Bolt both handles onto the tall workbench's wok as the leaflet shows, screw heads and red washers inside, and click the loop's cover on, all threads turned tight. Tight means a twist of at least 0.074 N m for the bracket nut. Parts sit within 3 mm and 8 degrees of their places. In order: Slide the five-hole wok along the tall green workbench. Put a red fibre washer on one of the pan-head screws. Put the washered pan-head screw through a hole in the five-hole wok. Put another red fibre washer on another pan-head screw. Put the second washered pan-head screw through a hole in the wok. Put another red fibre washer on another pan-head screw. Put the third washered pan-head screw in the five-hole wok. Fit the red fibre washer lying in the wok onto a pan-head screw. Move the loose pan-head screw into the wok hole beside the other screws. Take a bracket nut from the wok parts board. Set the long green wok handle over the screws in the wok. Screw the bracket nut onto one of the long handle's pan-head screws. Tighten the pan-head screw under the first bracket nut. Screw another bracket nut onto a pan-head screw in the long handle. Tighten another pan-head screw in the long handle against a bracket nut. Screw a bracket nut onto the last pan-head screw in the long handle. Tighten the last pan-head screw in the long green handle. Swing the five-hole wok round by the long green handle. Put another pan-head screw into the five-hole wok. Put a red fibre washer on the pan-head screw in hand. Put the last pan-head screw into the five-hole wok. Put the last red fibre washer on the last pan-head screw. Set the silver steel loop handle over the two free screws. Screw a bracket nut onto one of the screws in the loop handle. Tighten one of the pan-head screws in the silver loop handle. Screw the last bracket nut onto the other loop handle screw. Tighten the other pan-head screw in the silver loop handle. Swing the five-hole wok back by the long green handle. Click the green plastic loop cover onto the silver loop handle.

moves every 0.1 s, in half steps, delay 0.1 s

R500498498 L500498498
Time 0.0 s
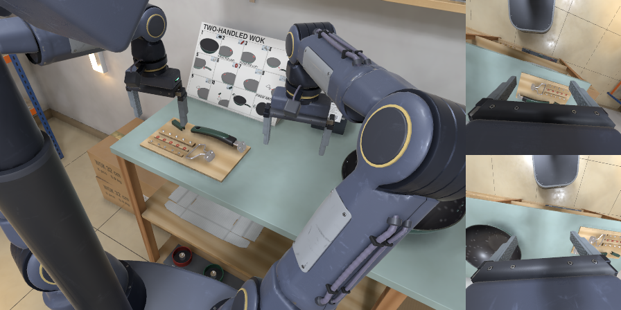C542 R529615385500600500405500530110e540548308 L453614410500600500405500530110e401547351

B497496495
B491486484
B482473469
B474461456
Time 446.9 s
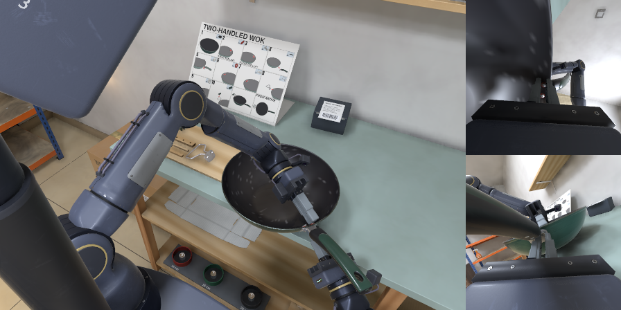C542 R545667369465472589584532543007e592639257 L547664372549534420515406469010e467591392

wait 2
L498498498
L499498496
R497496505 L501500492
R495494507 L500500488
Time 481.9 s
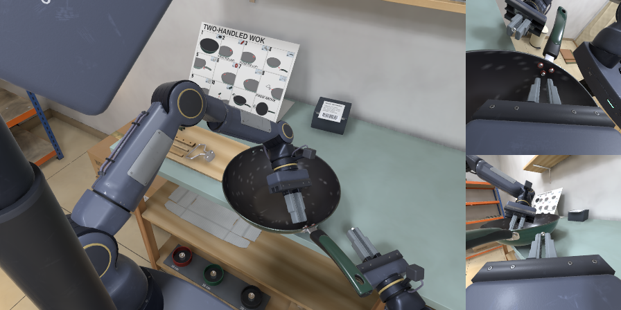C542 R567663364464493593593500536007e592617250 L539668374522554419418465455013e467592393

hold
hold
L503500495514512463500
L509502492524520433500
L508502490520518444500
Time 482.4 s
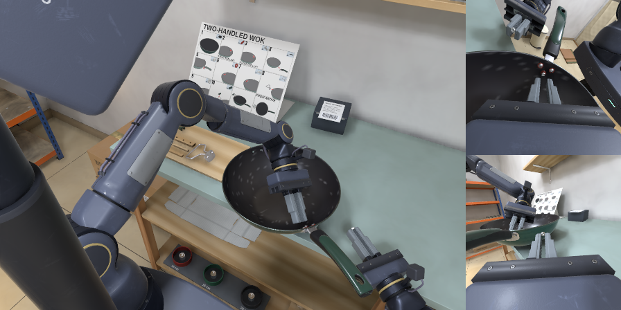C542 R568663365464493593593500536007e592617250 L539668373524554420414473456013e466592394

L504502491508506478500
L504502491
L501500492500500500500
hold
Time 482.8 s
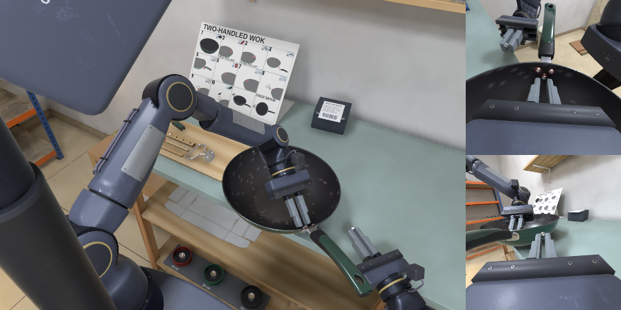C542 R568663365464493593593500536007e592617250 L541669372532555423408500462013e462591395

L498500498500500500497
hold
hold
L496498499500500500497
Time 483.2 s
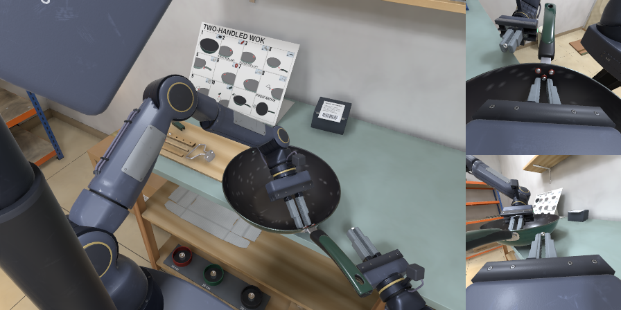C542 R568663365464493593593500536007e592617250 L541669371532555423408499462010e462591395

L496498499500500500497
hold
hold
hold
L498498498
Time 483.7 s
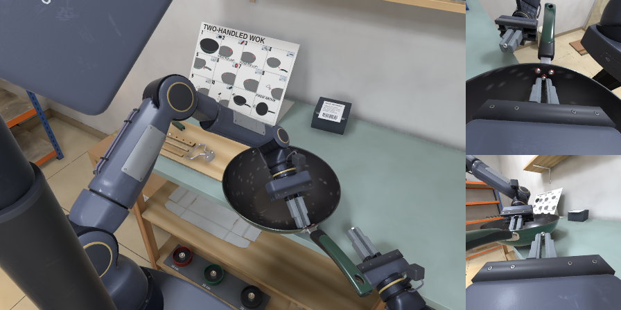C542 R568663365464493593593500536007e592617250 L541669371532555423408499462008e462591395

hold
hold
L497498496
L499500496
hold
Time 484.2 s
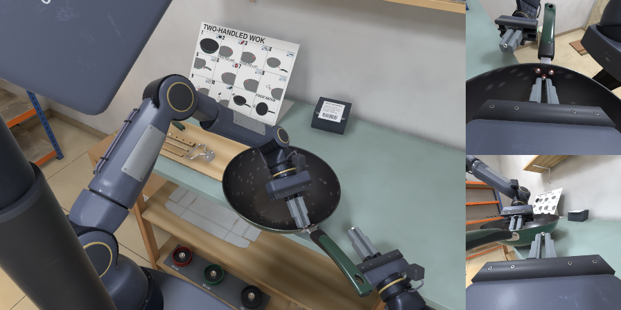C542 R568663365464493593593500536007e592617250 L541669371532555423408499462008e462591395

hold
L498500498
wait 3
L498498498
hold
L499498496
hold
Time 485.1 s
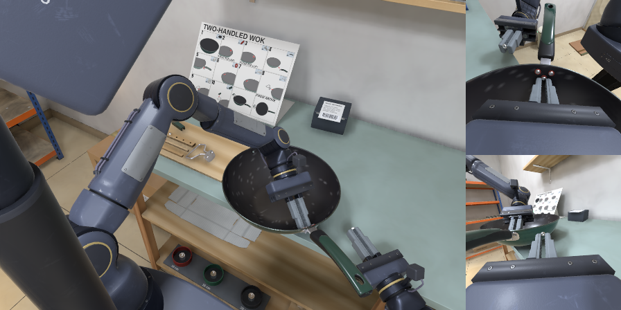C542 R568663365464493593593500536007e592617250 L541669370531555423408499462008e463591395

hold
hold
hold
L498498498500500498505
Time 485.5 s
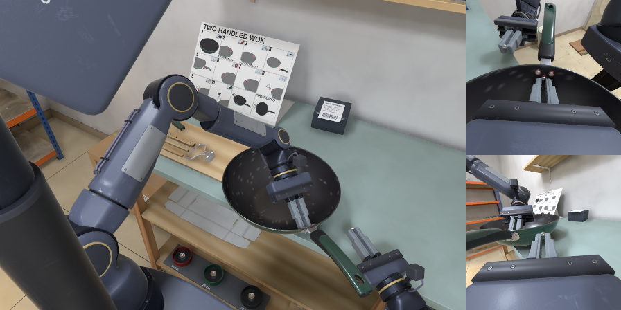C542 R568663365464493593593500536007e592617250 L542669370531555423408499462008e463591395

hold
hold
hold
hold
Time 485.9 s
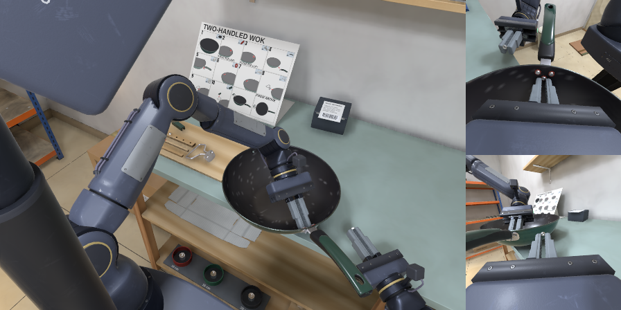C542 R568663365464493593593500536007e592617250 L542669370532555423408500462009e463591395

L498500498
hold
hold
hold
R483504495 L496496503
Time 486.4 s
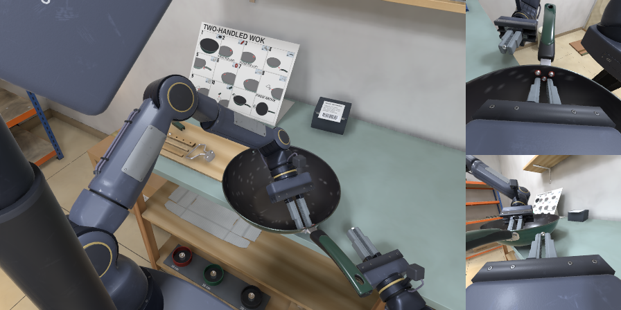C542 R568663365464493593593500536007e592617250 L542669370532555423408500462013e463591395

R469510487498500500500 L495496505500500502500
R458516481 L493494505497498507500
R454518480498498502500 L493494505494494511500
R450518481496494509500 L495496505493492518500
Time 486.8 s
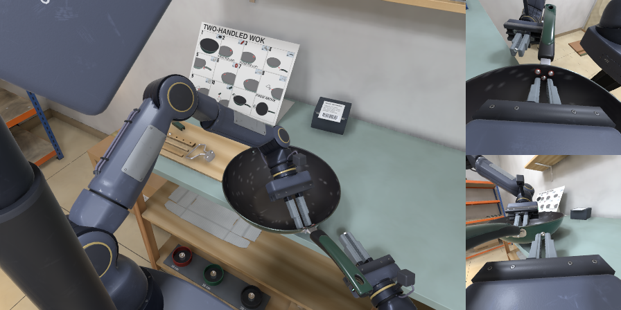C542 R562666362464493593593501536007e592619248 L541669371531555422408497461013e463591395

R450516481491492520500 L495496505492492522500
R452516480489488528500 L494496503492492522500
R454514484488486533500 L492498503492490522500
R457512489488486533500 L492498503490490522500
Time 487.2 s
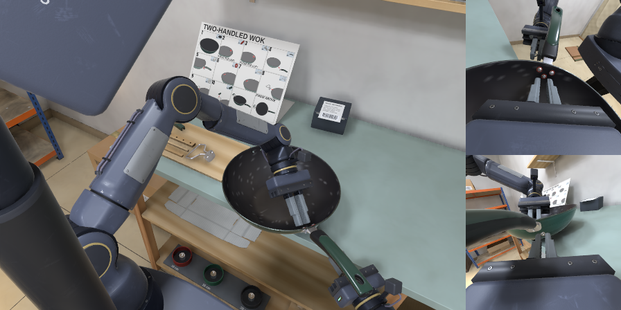C542 R552669358459493591590517541007e592621248 L540668372528554421412481456013e464591394

R460510495489488528500 L494496503492492522500
R470506505493492518500 L496496503493494518500
R479500518497496509500 L496496501496496513500
R484496525498498502500
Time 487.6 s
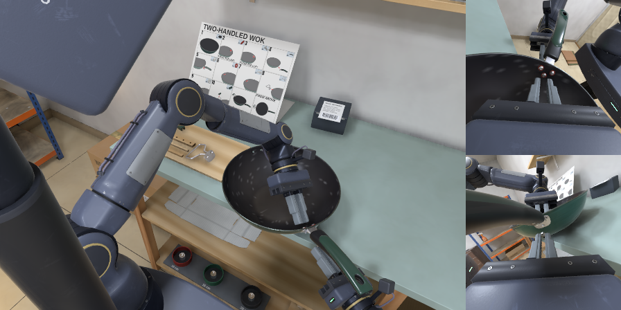C542 R546671358454492588582535546007e593623252 L540668373525553419418466453013e466592393

R487496529
R488494524
R489496520
R490494514
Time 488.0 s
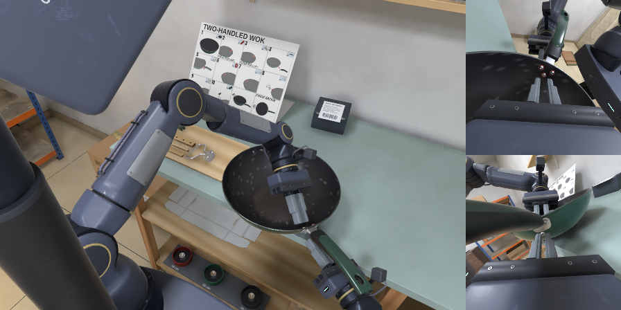C542 R543671363454492588581535546007e595625256 L540668373524554419419465453013e467592393

R494496509
hold
R498498500
hold
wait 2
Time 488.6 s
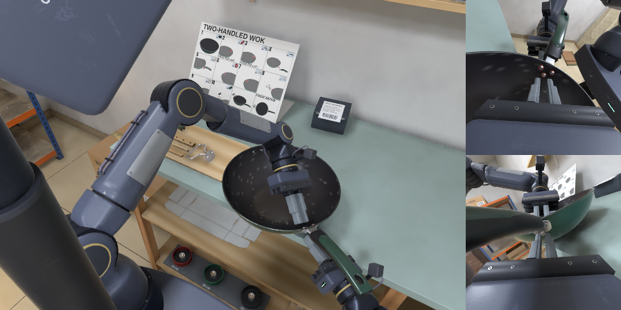C542 R543670365454492588581535546007e595626258 L540668373524554419419465453013e467592393

R498496500
R496496501
hold
R496498501
hold
R496500503
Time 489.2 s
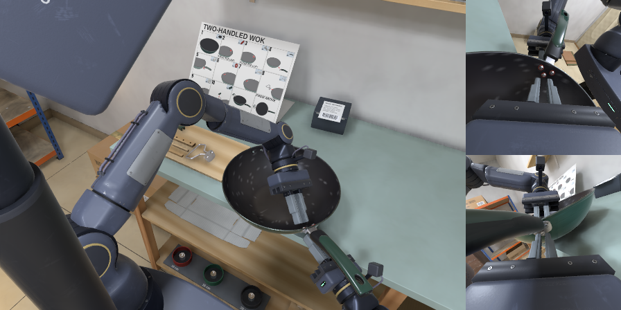C542 R542670365454492588581535546007e595626258 L540668373524554419419465453013e467592393

R498500502
R498498502
R498496500
R496496501502502498500
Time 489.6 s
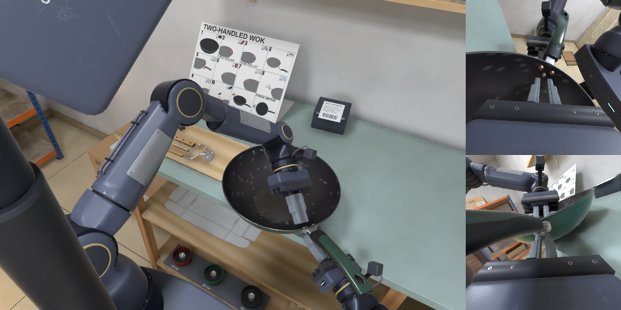C542 R542670366454492588581535546007e595626258 L540668373524554419419465453013e467592393

R496496501503502493500
R496498503503502493500
R496496503503502493500e499510492
R496496503503504495500
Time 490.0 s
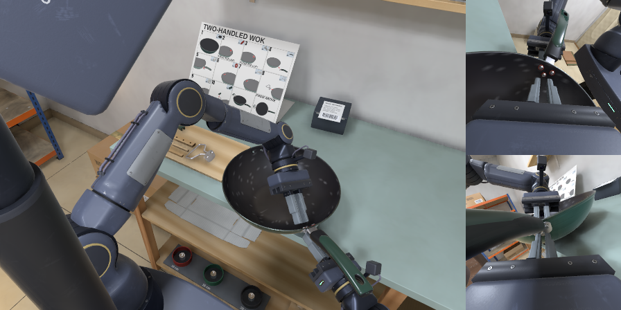C542 R542670366454492589583532546007e595627258 L540668373524554419419465453013e467592393

R498498500501502496500
hold
hold
hold
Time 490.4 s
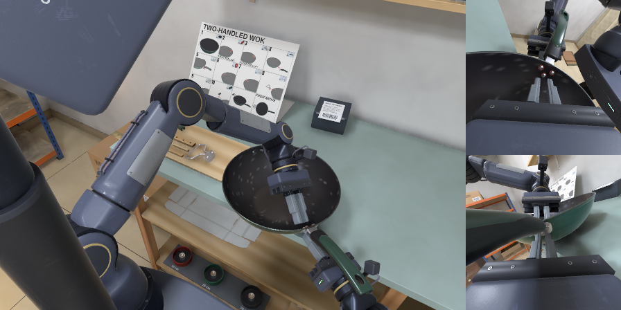C542 R542670367455493589584529545007e595628256 L540668373524554419419465453013e467592393

R496498501
hold
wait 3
L499500496500498500497
L501502494
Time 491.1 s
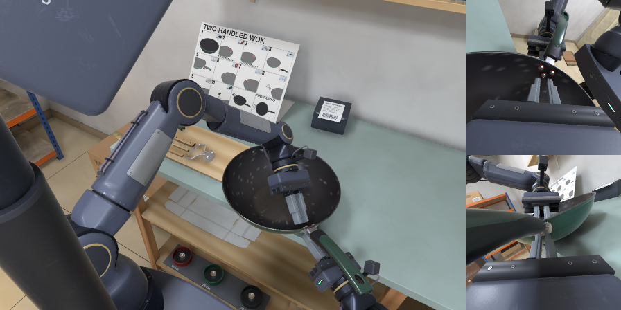C542 R542670367455493589584529545007e595629256 L540668373524554419419465453013e467592393

L501502492
L500502490
hold
hold
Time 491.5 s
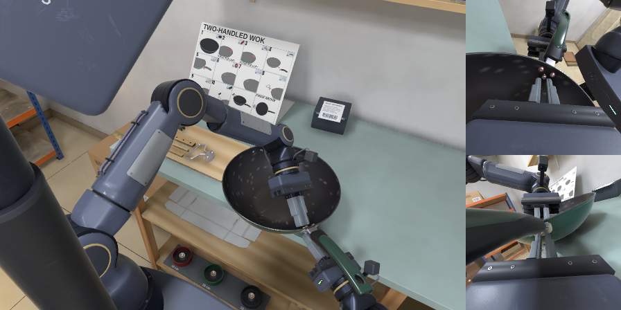C542 R542670367455493589584529545007e595629256 L540669371524554419420465452010e467592393

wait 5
L498498498
L499500496
L499500494
L499500494
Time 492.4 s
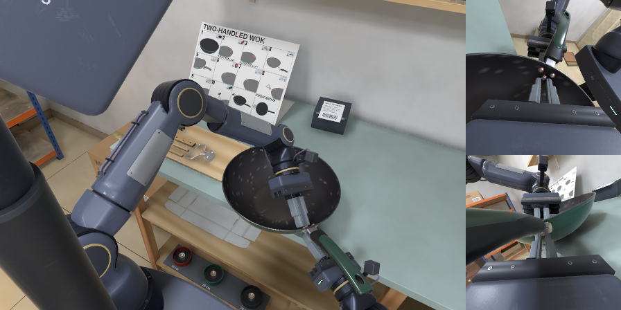C542 R542670367455493589584529545007e595629256 L541669371525554419420465452010e467591393

L499500496
L499500496
hold
hold
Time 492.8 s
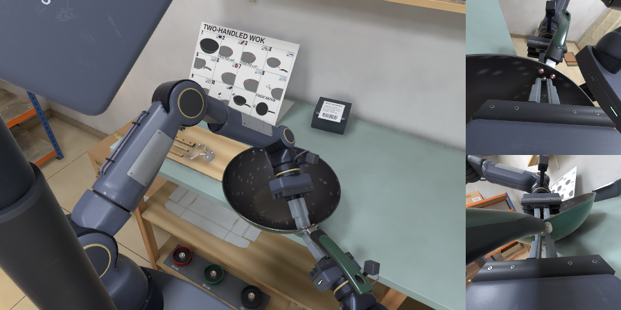C542 R542670367455493589584529545007e595629256 L541669370524554419420465452010e468592393

hold
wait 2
L496498499500500500496
hold
L498498500
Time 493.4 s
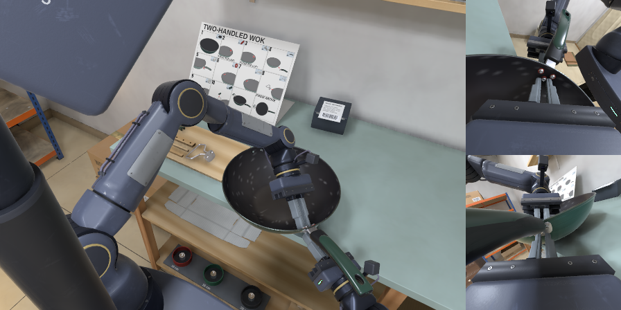C542 R542670367455493589584529545007e595629256 L541669370524554419420465452010e468591393

hold
R498496502
hold
L498500500506508479500
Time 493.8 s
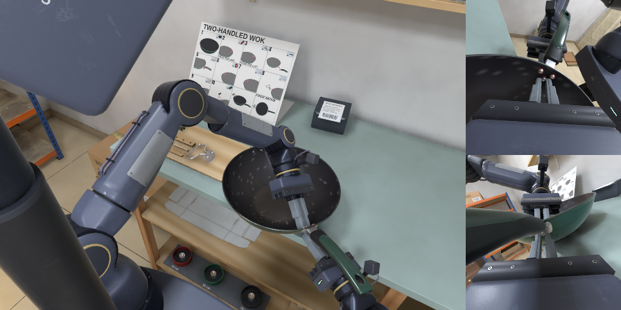C542 R542670367455493589584529545007e595628256 L541669370524554419420464452009e468592392

L500500500520522444500
L500500502534534417500
L502498502538538408500
L502498500531530425500
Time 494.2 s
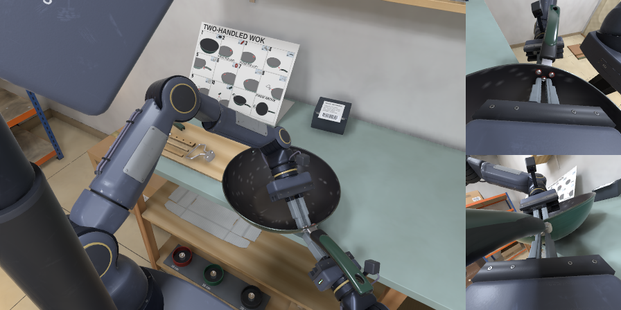C542 R542670367455493589584529545007e595628257 L542669370532555423408499461009e463591395

R498496500502502500500 L500498500515516459500
hold
L496498499500502500500
hold
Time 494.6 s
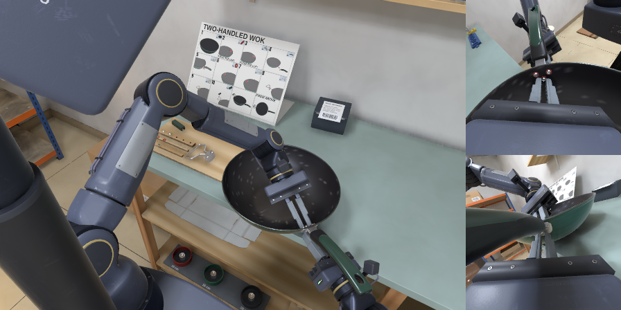C542 R542670367456493589585529544007e595629256 L542669371540553425410535476009e457592399

hold
hold
L496500499500500500505
hold
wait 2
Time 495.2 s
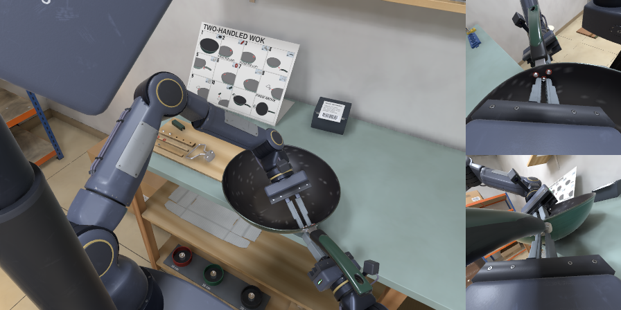C542 R542670367456493589585529544007e595629256 L542669371540553425409535476009e457592398

hold
L498498498
L498498498494494513500
L494498499480482548500
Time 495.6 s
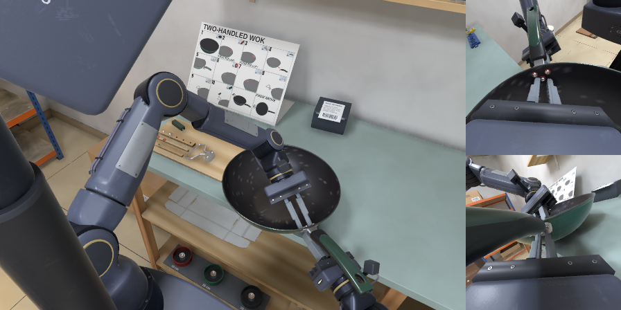C542 R542670367456493589585529544007e595629256 L542669370540553425409534476014e457592398

L492498499469470579500
L491498497464464592500
L493498497469468579493
L495498497482482546500
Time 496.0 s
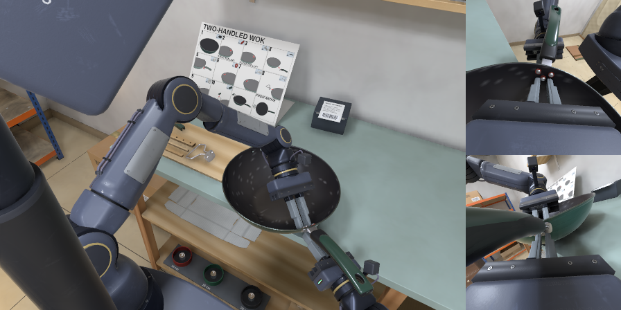C542 R542670367456493589585529544007e595629256 L541669370527554420413478456014e465591394

hold
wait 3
L496500499500500500497
L498500498
L498500498504502491500
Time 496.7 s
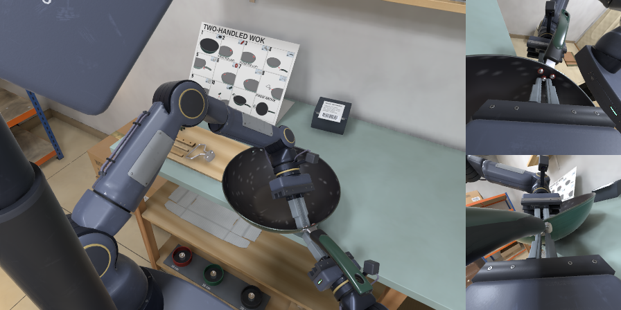C542 R542670367456493589585529544007e595629256 L541669370524553419419464453008e468592392

L500500498512512467500
L500500500521522447500e469498518
L502500500526526439500
L502498500527526436500
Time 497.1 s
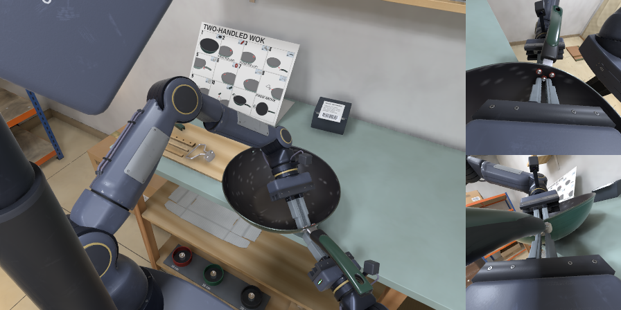C542 R542670367456493589585529544007e595629256 L541669370530555422409490459008e465591394

L502498498525526437500
L500498498521522445500
L498498498512514467500
hold
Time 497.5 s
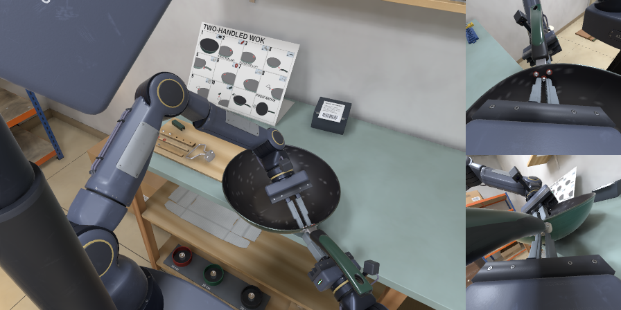C542 R542670367456493589585529545007e595629256 L542669371540553425409533475008e457592398

hold
L497500496498500500505
R498498500
hold
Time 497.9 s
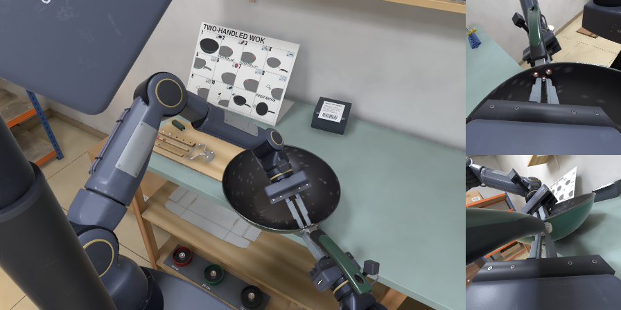C542 R542670367456493589585529544007e595629256 L542669371540553425410536476008e456592399

R496498501 L495498497500500502500
hold
L498498500
L498500500498500502500
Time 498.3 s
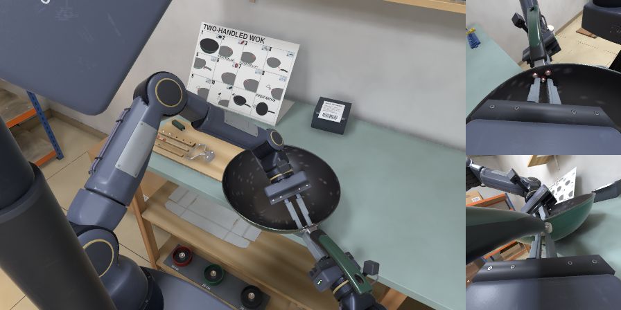C542 R542670367456492589585529544007e595629256 L542669370540553425409535477013e456592399

L496500501487488531500
L492498499473474566500
L492496499465464588500
L491498497464464592493
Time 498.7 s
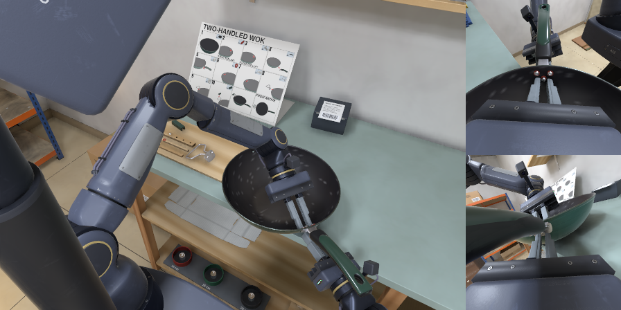C542 R542670367456492589585529544007e595629256 L541669370533555423407504463013e460591396

L493498497475474563500
L495498497489490526500
L496498499499498504500
hold
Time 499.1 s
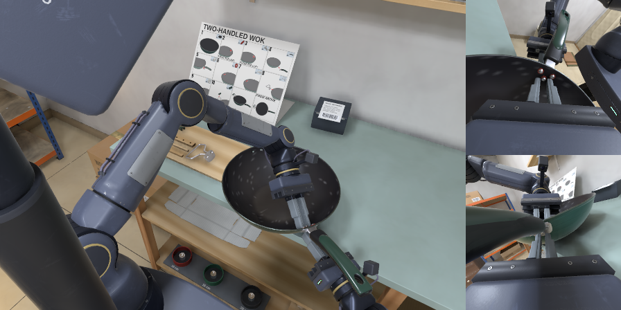C542 R542670367456492589585529544007e595629256 L541669370524553419419465453010e467592393

L498498500500500500500
L498498500502500498500
R498498500496494511500 L500500500513512469500
R496496499490490526500 L502500502527526434500
